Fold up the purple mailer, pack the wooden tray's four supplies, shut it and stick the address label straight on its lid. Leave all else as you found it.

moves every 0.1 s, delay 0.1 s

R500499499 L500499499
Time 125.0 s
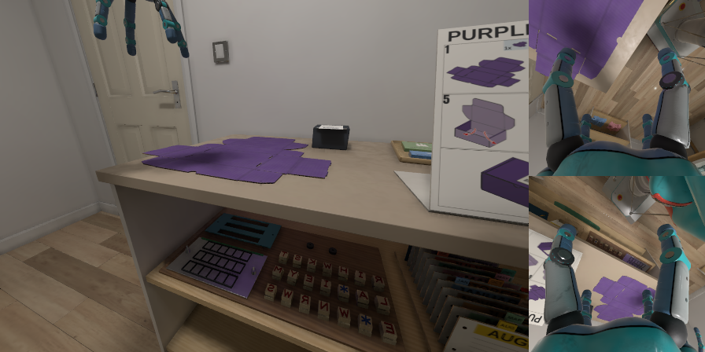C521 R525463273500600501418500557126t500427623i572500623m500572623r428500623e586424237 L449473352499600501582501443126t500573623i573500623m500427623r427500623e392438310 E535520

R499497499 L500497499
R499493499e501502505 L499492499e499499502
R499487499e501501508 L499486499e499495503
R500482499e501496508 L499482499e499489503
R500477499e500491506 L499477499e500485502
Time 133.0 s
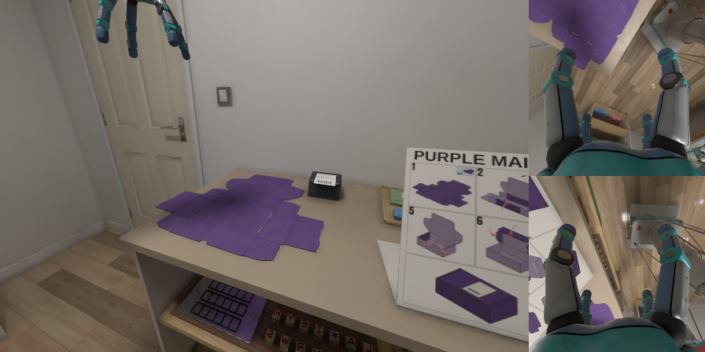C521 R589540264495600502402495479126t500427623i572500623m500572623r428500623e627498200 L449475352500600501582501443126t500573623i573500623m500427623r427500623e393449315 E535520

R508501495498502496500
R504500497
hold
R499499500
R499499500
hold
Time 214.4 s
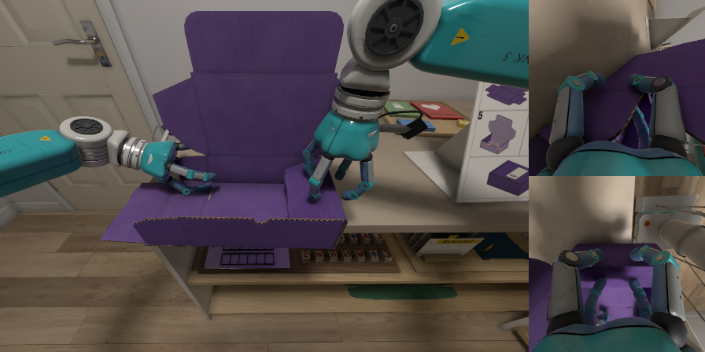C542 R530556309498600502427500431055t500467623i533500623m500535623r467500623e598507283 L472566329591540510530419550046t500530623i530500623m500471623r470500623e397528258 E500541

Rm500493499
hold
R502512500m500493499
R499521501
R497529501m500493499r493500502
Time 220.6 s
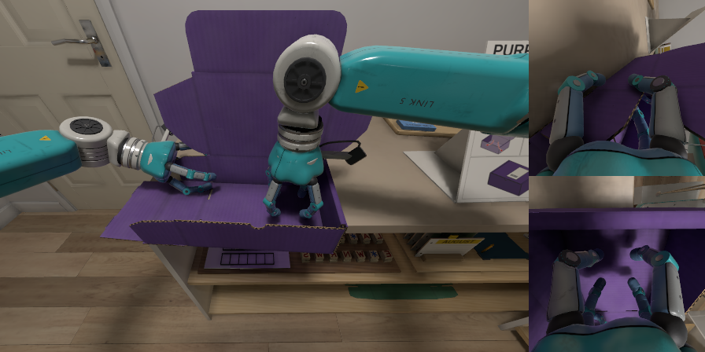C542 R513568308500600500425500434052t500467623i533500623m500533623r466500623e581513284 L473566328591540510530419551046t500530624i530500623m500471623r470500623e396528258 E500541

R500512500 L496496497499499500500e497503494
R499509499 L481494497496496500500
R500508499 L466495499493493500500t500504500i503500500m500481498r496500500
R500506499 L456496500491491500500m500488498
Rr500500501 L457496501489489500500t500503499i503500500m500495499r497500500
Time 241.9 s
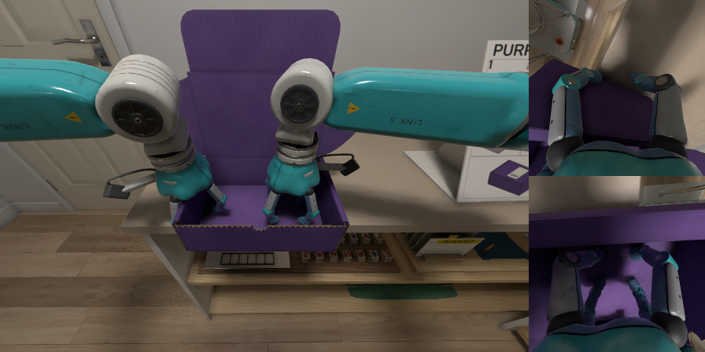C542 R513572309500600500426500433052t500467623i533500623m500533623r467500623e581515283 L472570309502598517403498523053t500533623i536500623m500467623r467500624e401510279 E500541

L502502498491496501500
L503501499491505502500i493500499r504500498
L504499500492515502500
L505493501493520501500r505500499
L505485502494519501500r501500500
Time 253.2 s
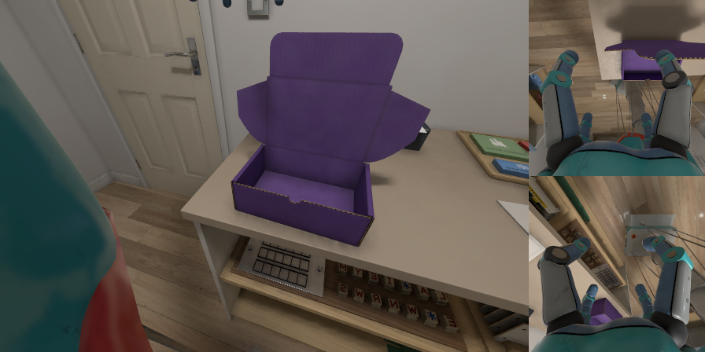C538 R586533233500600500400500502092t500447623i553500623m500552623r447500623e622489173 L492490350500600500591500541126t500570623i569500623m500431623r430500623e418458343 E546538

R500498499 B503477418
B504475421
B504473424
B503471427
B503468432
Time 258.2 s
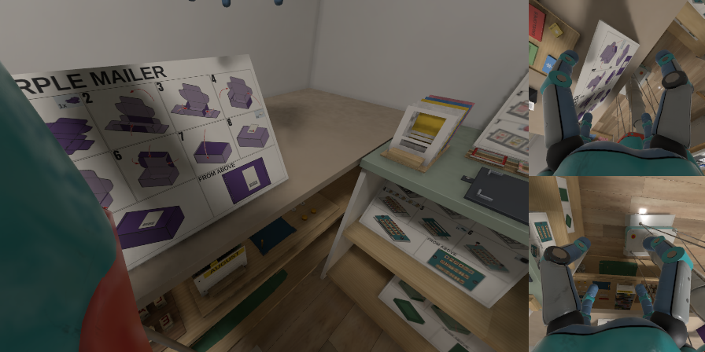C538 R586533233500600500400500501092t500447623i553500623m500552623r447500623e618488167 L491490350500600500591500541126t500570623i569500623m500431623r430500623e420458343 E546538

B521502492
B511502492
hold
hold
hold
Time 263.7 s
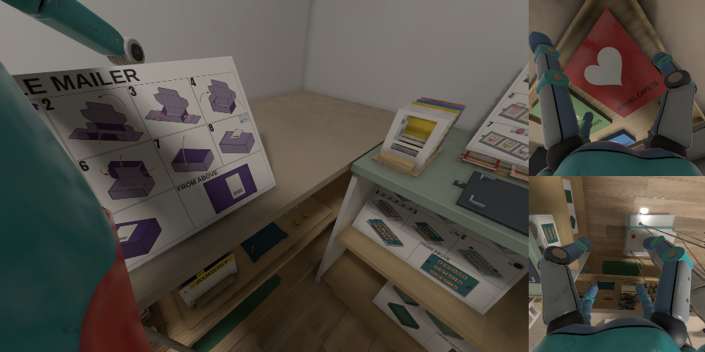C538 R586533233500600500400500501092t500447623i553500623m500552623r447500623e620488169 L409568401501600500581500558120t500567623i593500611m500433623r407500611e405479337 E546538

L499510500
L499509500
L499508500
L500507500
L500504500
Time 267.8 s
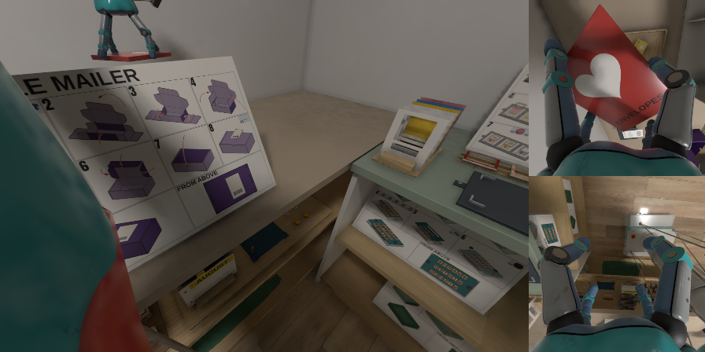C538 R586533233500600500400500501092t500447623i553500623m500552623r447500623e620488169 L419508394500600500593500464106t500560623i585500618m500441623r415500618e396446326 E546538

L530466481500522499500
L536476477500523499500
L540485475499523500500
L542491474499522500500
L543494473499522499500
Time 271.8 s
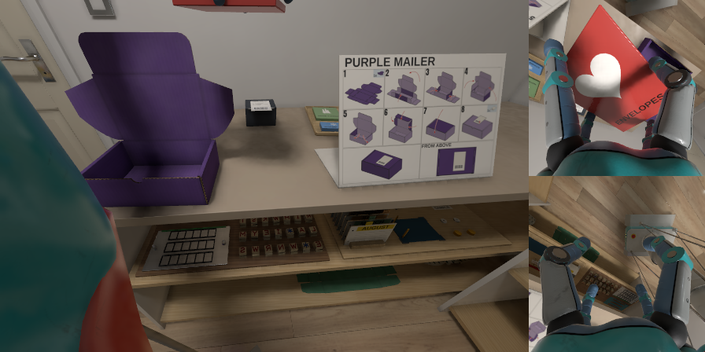C538 R586533233500600500400500501092t500447623i553500623m500552623r447500623e622489169 L490491349501600500480500402106t500560623i585500618m500441623r415500618e425458348 E546538

B464505573
L502499500 B472505564
B481506552
R501500500 B490507539
L502500502
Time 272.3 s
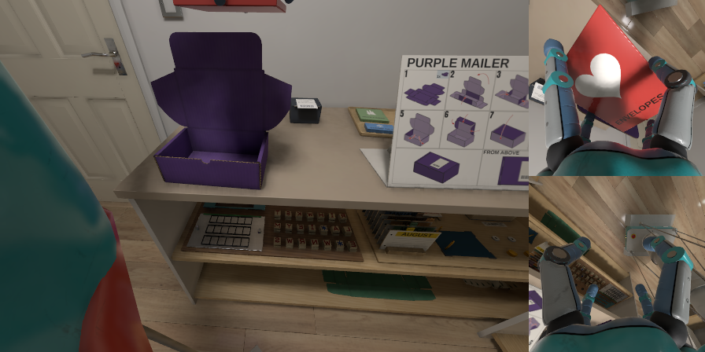C538 R586533233500600500400500501092t500447623i553500623m500552623r447500623e620489169 L490491349500600500480500402106t500560623i585500618m500441623r415500618e422458346 E546538

R501499500
R501499498 L502498499
hold
hold
hold
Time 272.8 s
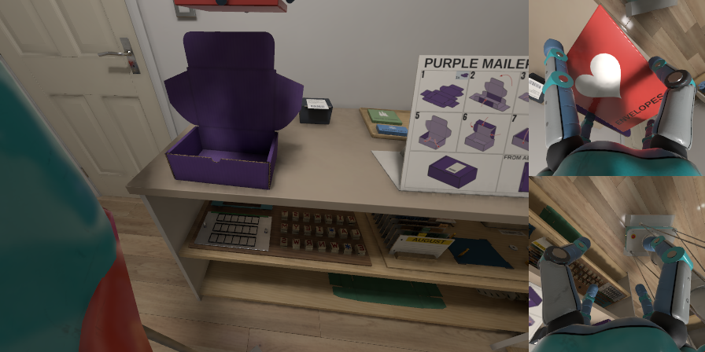C538 R586533233500600500400500501092t500447623i553500623m500552623r447500623e620488169 L490491349500600500480500402106t500560623i585500618m500441623r415500618e421458344 E546538

hold
L500499499
hold
L498500499 B500500500
L491513499
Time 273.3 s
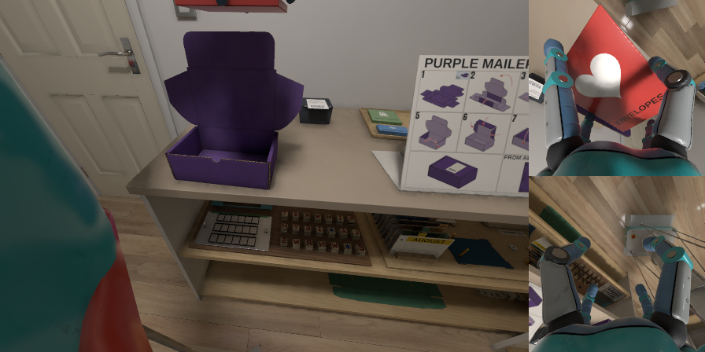C538 R586533233500600500400500501092t500447623i553500623m500552623r447500623e620488169 L490492349500600500480500402106t500560623i585500618m500441623r415500618e421458344 E546538

L480531499
L477543500500499500500
L480546503
L486549506
L490549507
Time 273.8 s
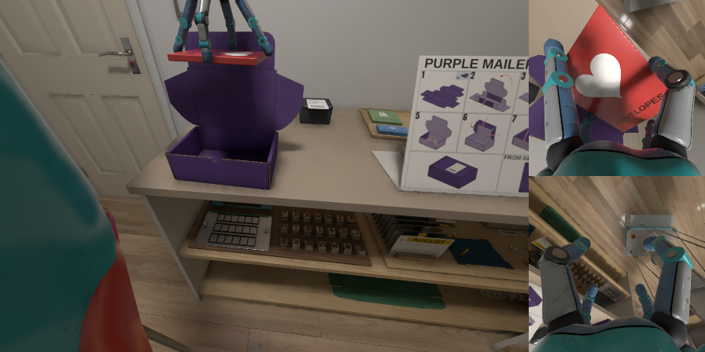C538 R586533233500600500400500501092t500447623i553500623m500552623r447500623e620488169 L481514350500600500481500402106t500560623i585500618m500441623r415500618e409461340 E546538

L491549508501499500500
L491549508
L491548508
L492548509
L494532506
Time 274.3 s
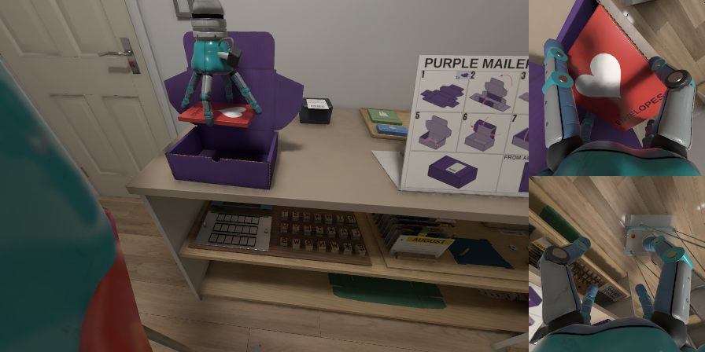C538 R586533233500600500400500501092t500447623i553500623m500552623r447500623e620488169 L478538354500600500482500402106t500560623i585500618m500441623r415500618e408468340 E546538

L497512502
hold
hold
hold
hold
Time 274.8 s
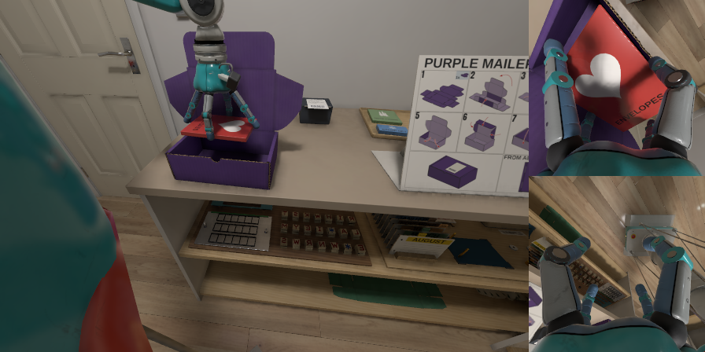C538 R586533233500600500400500501092t500447623i553500623m500552623r447500623e620488169 L477544356501600500482500402106t500560623i585500618m500441623r415500618e408472340 E546538

hold
L500498500
hold
hold
L501512506500500501500
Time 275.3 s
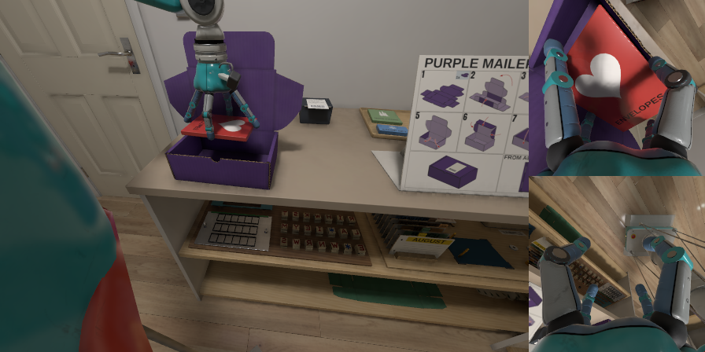C538 R586533233500600500400500501092t500447623i553500623m500552623r447500623e620488169 L477544356501600500482500402106t500560623i585500618m500441623r415500618e408472340 E546538

L502526512
L501534511
L500535506
L499534501
L499532500
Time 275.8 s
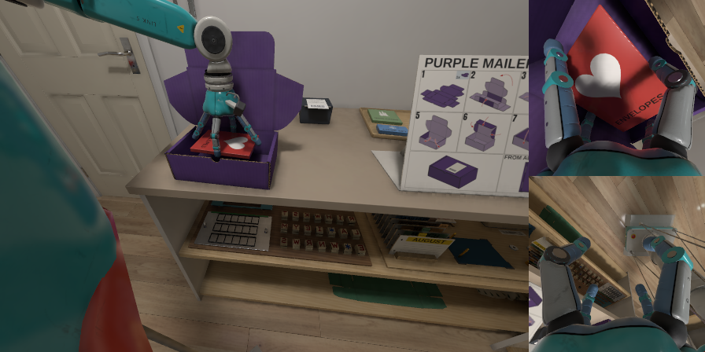C538 R586533233500600500400500501092t500447623i553500623m500552623r447500623e620488169 L478559360500600500483500402106t500560623i585500618m500441623r415500618e411480341 E546538

L499528500
L499525499
L499518499
L499511500t500484501m500524500
L500505499t500495501m500508501
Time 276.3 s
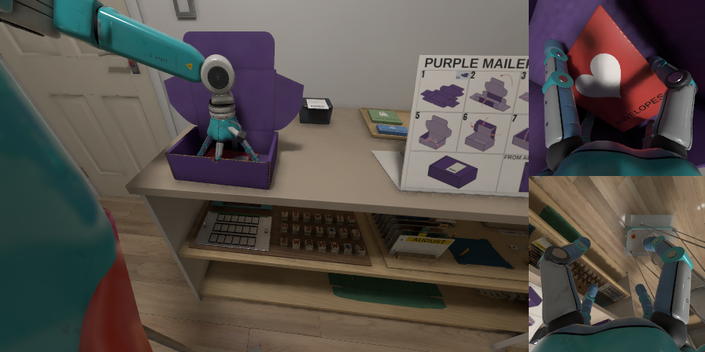C538 R586533233500600500400500501092t500447623i553500623m500552623r447500623e620488169 L478573360500600500483500401106t500560623i585500618m500441623r415500618e414489340 E546538

Lt500501500m500499500
Lt500502500m500498500
L499499500t500503500m500497500
Lt500503500m500497500
Lt500504500i505500496m500495500r495500496
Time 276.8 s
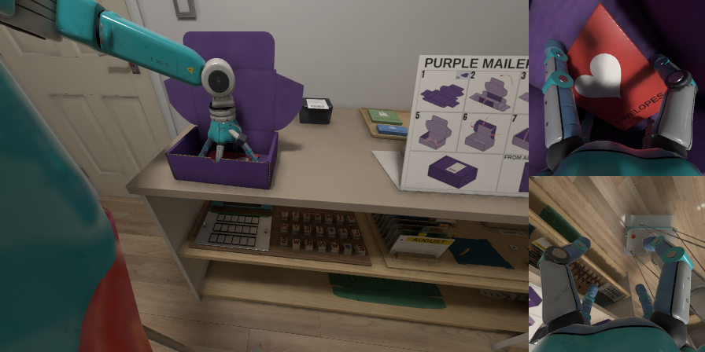C538 R586533233500600500400500501092t500447623i553500623m500552623r447500623e620488169 L478574360500600500483500401113t500564623i585500618m500438623r415500618e414490340 E546538

Lt500502500i508500494r492500494
Li509500493r491500493
Li507500494r493500494
Li504500496r496500496
Li503500497r497500497
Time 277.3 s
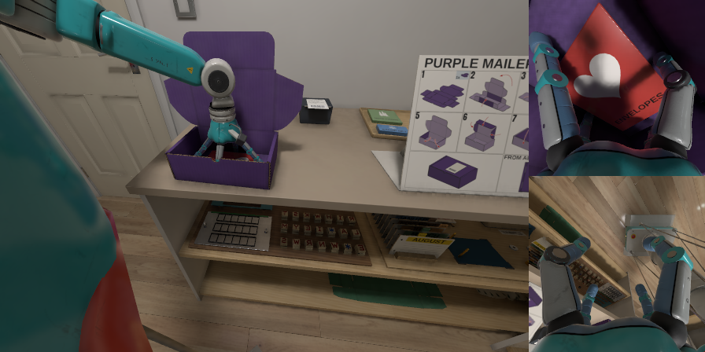C538 R586533233500600500400500501092t500447623i553500623m500552623r447500623e620488169 L478574360500600500483500401120t500567623i593500611m500434623r407500611e414490340 E546538

hold
Li503500497r497500497
hold
L500496500t500495500i504500497m500503500r496500497
L500482500m500504500
L500467500t500495500m500505500
L500457498t500497500m500504500
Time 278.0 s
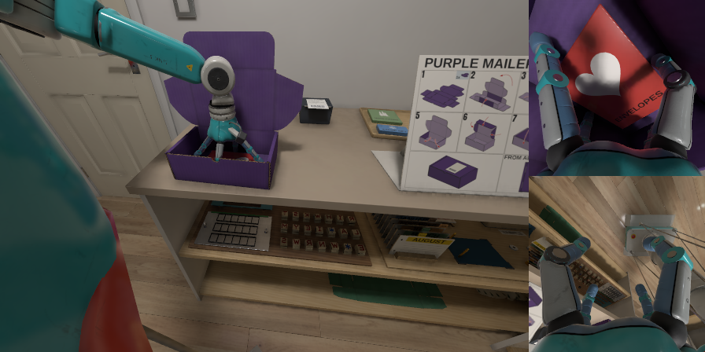C538 R586533233500600500400500501092t500447623i553500623m500552623r447500623e620488169 L478571360500600500483500401113t500563623i593500611m500437623r407500611e414488340 E546538

L500455497m500504500
L500455495t500498500m500504500
L499456492t500498500
L498456488m500506501
L498457485t500493501i501500499m500512501r499500499
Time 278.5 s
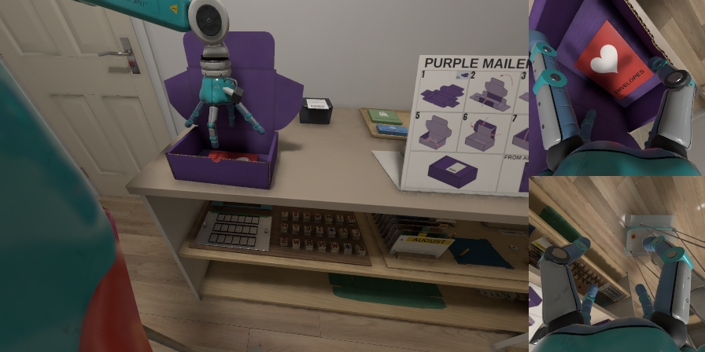C538 R586533233500600500400500501092t500447623i553500623m500552623r447500623e620488169 L477548358500600500483500402104t500559623i595500610m500442623r405500610e409475340 E546538

L501456487t500497501m500506501
L505455492499499500500t500505500i502500498m500493500r498500498
L507454494t500512499m500483499
L507453495t500511499
L507454495m500491499e503483500
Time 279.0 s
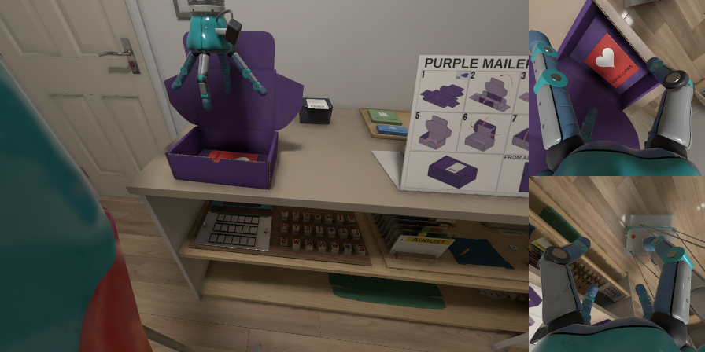C538 R586533233500600500400500501092t500447623i553500623m500552623r447500623e620488169 L479523352500600500483500401112t500563624i594500610m500439624r406500610e408462339 E546538

L508454495500500499500e506485501
L510454495
L512456495
L520461496
L525467496
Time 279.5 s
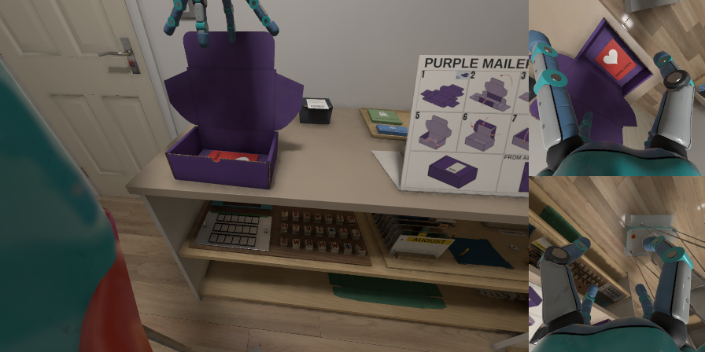C538 R586533233500600500400500501092t500447623i553500623m500552623r447500623e620488169 L484499350500600500483500401121t500567623i594500610m500433623r406500610e415458342 E546538

L518481498
L506493499
hold
hold
hold
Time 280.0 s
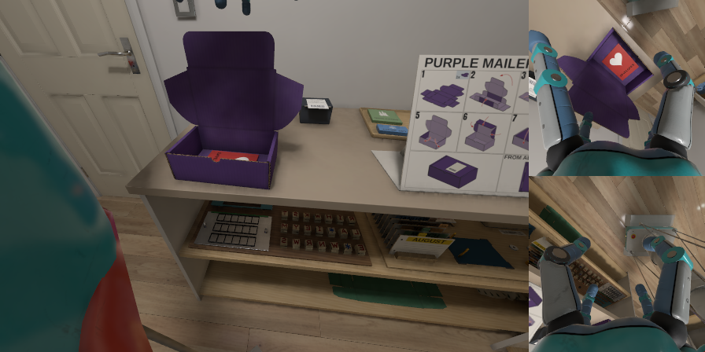C538 R586533233500600500400500501092t500447623i553500623m500552623r447500623e620488169 L490492349500600500483500401121t500567623i594500610m500433623r406500610e421459344 E546538

hold
hold
hold
hold
hold
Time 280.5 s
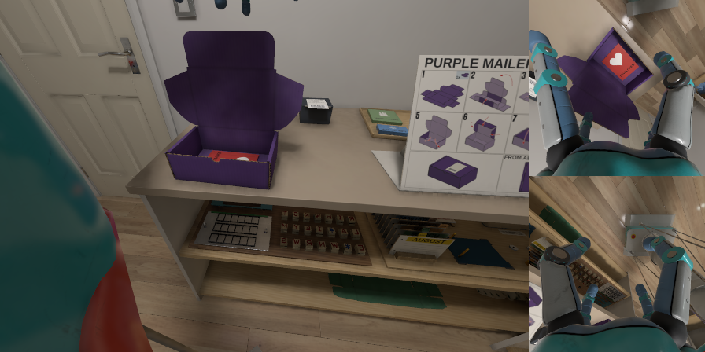C538 R586533233500600500400500501092t500447623i553500623m500552623r447500623e620488169 L490492349500600500483500401121t500567623i594500610m500433623r406500610e420459344 E546538

B505500495
B513500485
B523499472
L503500501 B532499460
R502500500 L503500501 B540498450
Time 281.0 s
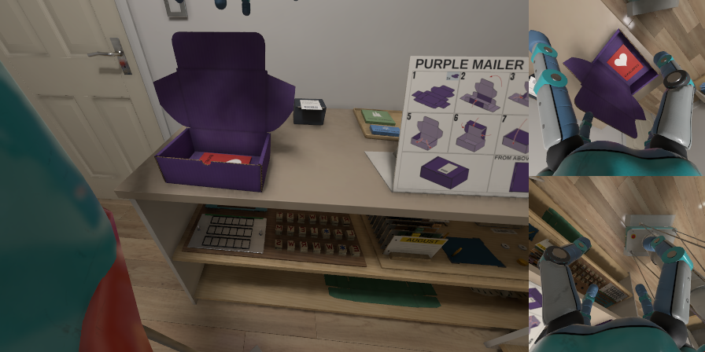C538 R586533233500600500400500501092t500447623i553500623m500552623r447500623e621488169 L490492349501600500483501401121t500567623i594500610m500433623r406500610e424459347 E546538

B548496442
B556494436
L503499500 B562493433
R502500500 B565493433
B569491434
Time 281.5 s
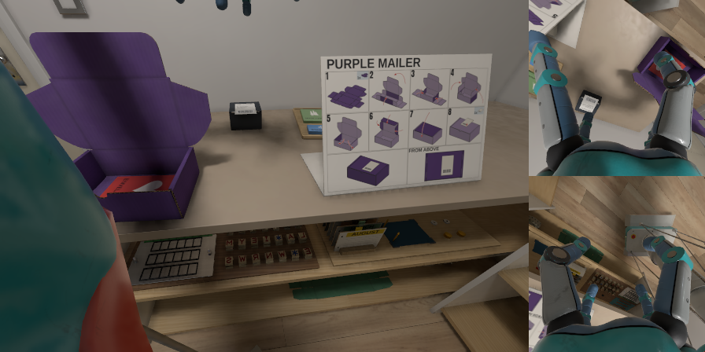C538 R587533232500600500400500501092t500447623i553500623m500552623r447500623e621488167 L491493349500600500483500401121t500567623i594500610m500433623r406500610e428459349 E546538

B571489438
B569488441
L500499499500501500500 B568487443
B566485450
B561484455
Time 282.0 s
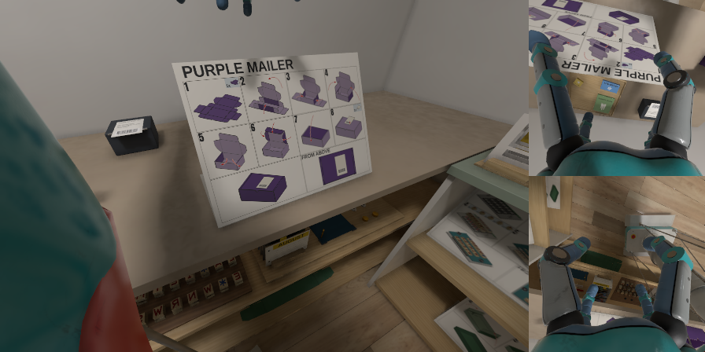C538 R587533232500600500400500501092t500447623i553500623m500552623r447500623e620488168 L491493349500600500483500402121t500567623i594500610m500433623r406500610e421459345 E546538

L499498499 B555483460
B548482468
B540480478
B530479488
L498498498500499500500 B521478497
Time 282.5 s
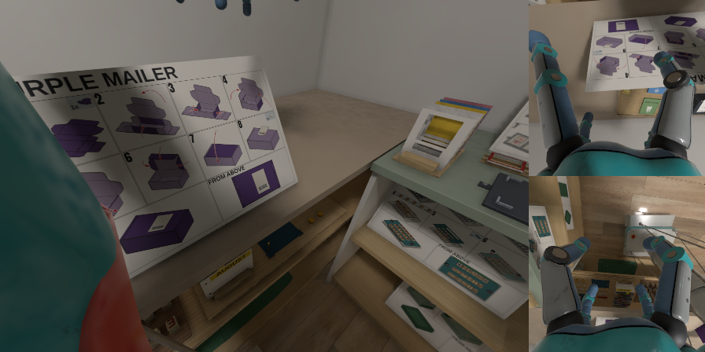C538 R586533232500600500400500501092t500447623i553500623m500552623r447500623e620488168 L491493349500600500482500402121t500567623i594500610m500433623r406500610e420459344 E546538

R498498498 L497498497 B511477508
hold
hold
R498498500
hold
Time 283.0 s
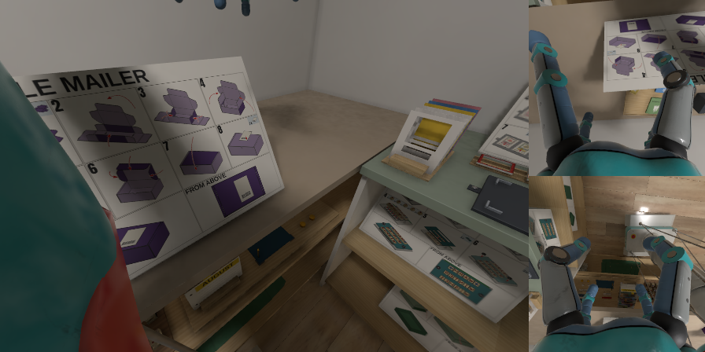C538 R586533232500600500400500501092t500447623i553500623m500552623r447500623e621488169 L490492349500600500483500401121t500567623i594500610m500433623r406500610e421459344 E546538

hold
hold
hold
hold
R500499499
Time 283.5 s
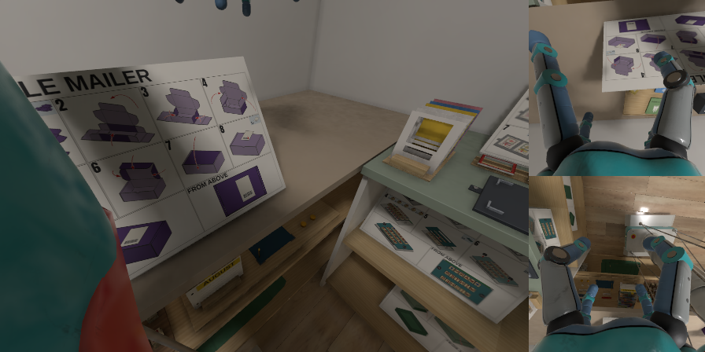C538 R587533233500600500400500501092t500447623i553500623m500552623r447500623e620488169 L490493349500600500483500401121t500567623i594500610m500433623r406500610e421459345 E546538

hold
L491499501500497500500 B500500501
L473500507500488500500
R499499501 L457502514500481500500
R498498500 L450502515500479500500
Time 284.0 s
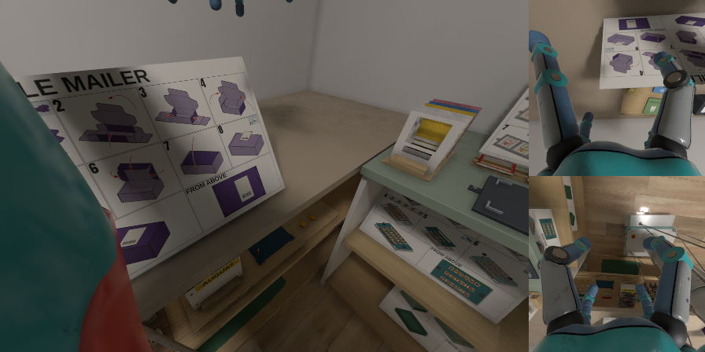C538 R587533232500600500400500501092t500447623i553500623m500552623r447500623e620488169 L483493352500600500494500400121t500567623i594500610m500433623r406500610e410455339 E546538

L450502514501479500500
L452502515501479500500
L452502516500478500500
L451502516500478500500
L451502515501478500500
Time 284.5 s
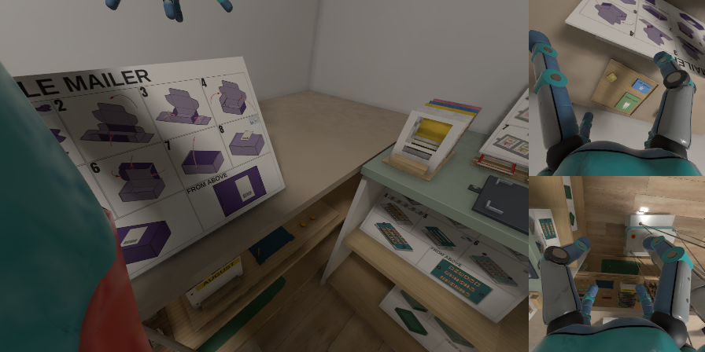C538 R587533233500600500400500501092t500447623i553500623m500552623r447500623e620488169 L460495359500600500530500405121t500567623i594500610m500433623r406500610e396442325 E546538

L451502515501479500500
L451502515500479500500
L451503515500479500500
L452503515500479500500
L452502515500479501500
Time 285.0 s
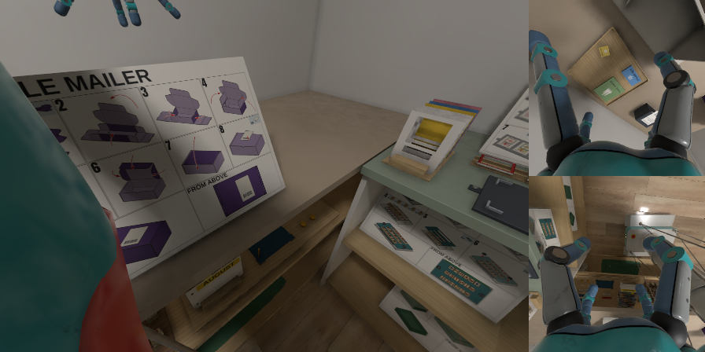C538 R587533233500600500400500501092t500447623i553500623m500552623r447500623e620488169 L432497369500600500568500426121t500567623i594500610m500433623r406500610e391430309 E546538

L451503515501478501500e497499494
L452506515501478500500
L454511514501479500500
L458520513500479501500
L464530511500479501500
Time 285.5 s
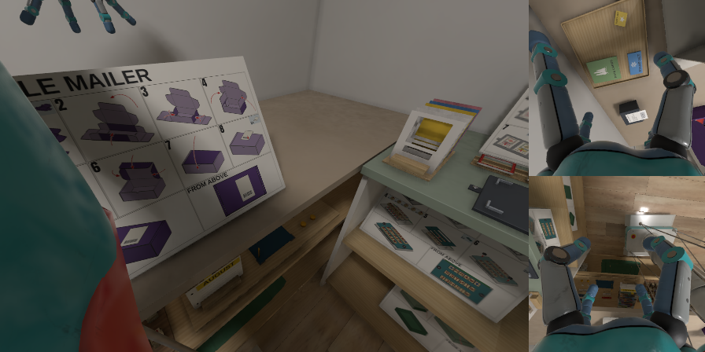C538 R587533233500600500400500501092t500447623i553500623m500552623r447500623e620488169 L409501376500600500589500455121t500567623i594500610m500433623r406500610e390430308 E546538

L472539509500479500500
L480543506501479500500
L486546504501479501500
L489547503501479501500
L489548503500479500500
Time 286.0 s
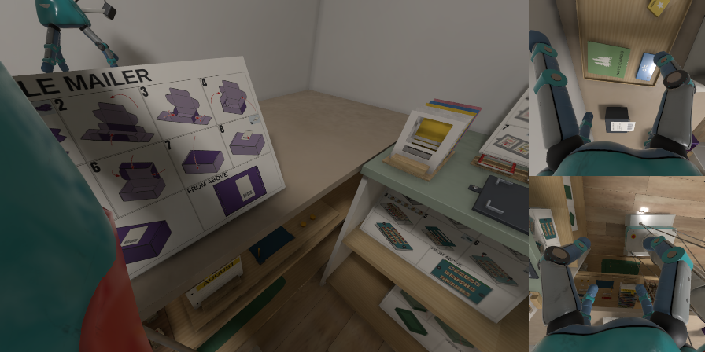C538 R587533233500600500400500501092t500447623i553500623m500552623r447500623e620488169 L396522381500600500600500494121t500567623i594500610m500433623r405500610e391437315 E546538

L489548503500479500500
L489547503501479500500
L490547503501479500500
L490547503501479501500
L491541503501482501500
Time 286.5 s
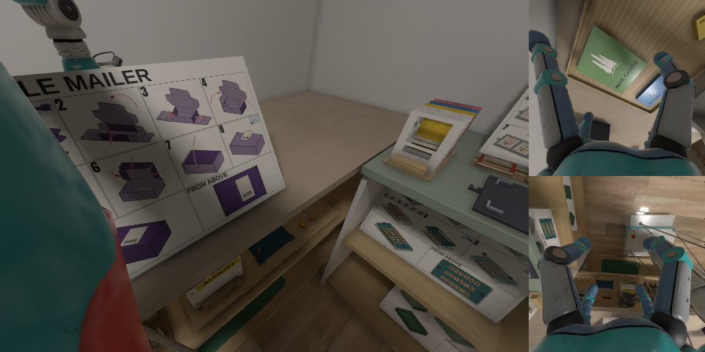C538 R587533233500600500400500501092t500447623i553500623m500552623r447500623e620488169 L390551383500600500593500537121t500567623i594500610m500433623r405500610e394454327 E546538

L495521502501490500500
hold
hold
hold
L500499500
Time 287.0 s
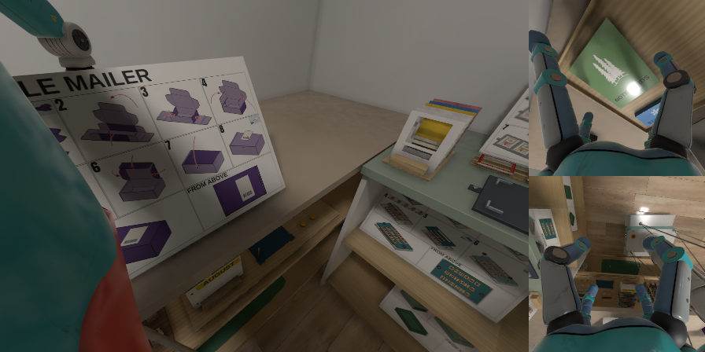C538 R587533233500600500400500501092t500447623i553500623m500552623r447500623e620488169 L388560383500600500587500549121t500567623i594500610m500433623r405500610e394458329 E546538

L500500500
L499508499
L498519499
L498524499
L498523499
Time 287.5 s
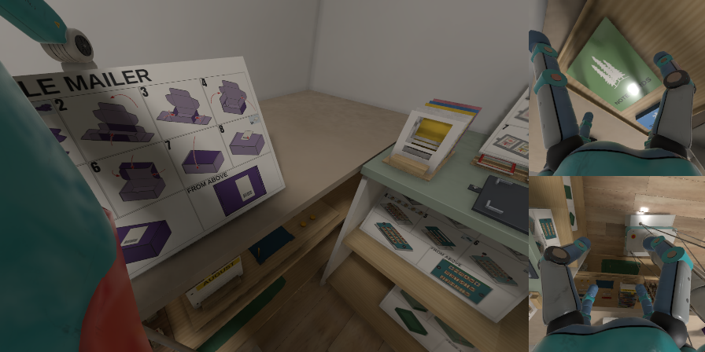C538 R587533233500600500400500501092t500447623i553500623m500552623r447500623e620488169 L388564383500600500587500549121t500567623i594500610m500433623r405500610e395461330 E546538

L499517499
L499512499
L500509500
L500508500
L500505500
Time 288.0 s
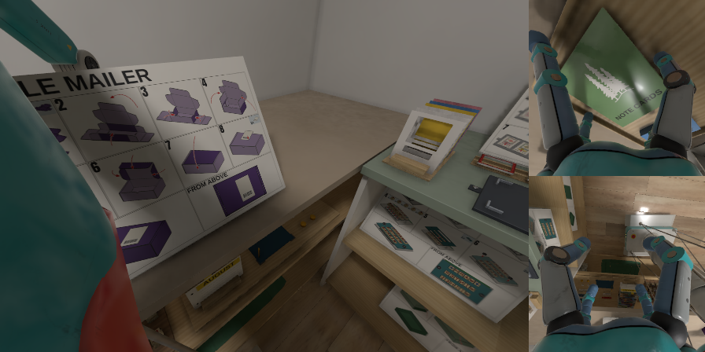C538 R587533233500600500400500501092t500447623i553500623m500552623r447500623e620488169 L387573383500600500587500549121t500567623i594500610m500433623r405500610e396468332 E546538

L500501500
hold
Lt500497500i502500498m500502500r498500498
Lt500488500m500510500
Lt500494501m500506501
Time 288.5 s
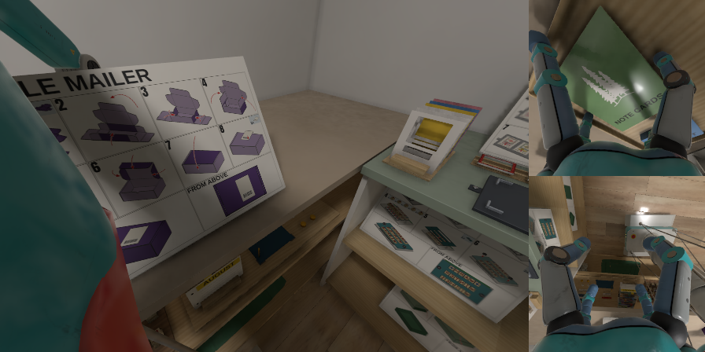C538 R587533233500600500400500501092t500447623i553500623m500552623r447500623e620488169 L387575383500600500587500549119t500566623i594500610m500434624r406500610e396470332 E546538

Lt500487502i499500500m500518502r501500500
Lt500479501i497500502m500531500r503500502
L499500499t500474500i495500504m500537498r505500504
Li496500503r504500503
Lt500474498i497500502m500537496r503500502
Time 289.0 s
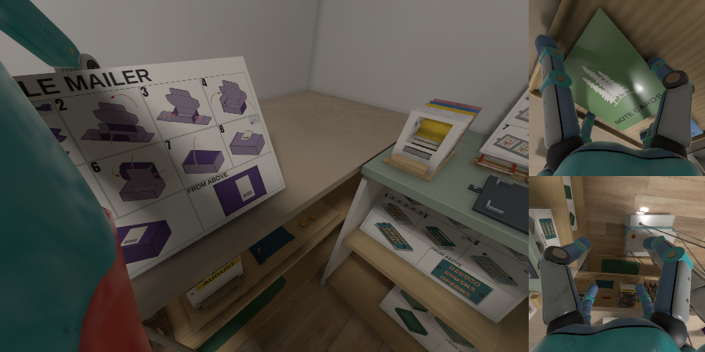C538 R587533233500600500400500501092t500447623i553500623m500552623r447500623e620488169 L387575383500600501587500549104t500559624i589500615m500442624r411500615e396470332 E546538

Lt500474498i498500501r502500501
Lm500538495
hold
hold
L500497500
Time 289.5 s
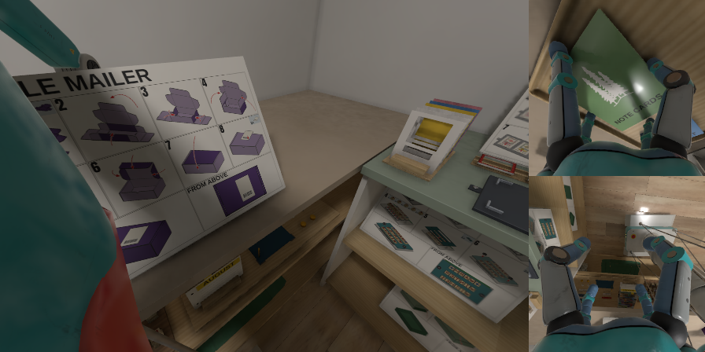C538 R587533233500600500400500501092t500447623i553500623m500552623r447500623e620488169 L387575383500600500587500549103t500558624i582500620m500442624r418500620e396470332 E546538

L500492500
L499488500
L500486499
L503475498500506500500
L506459498499515500500
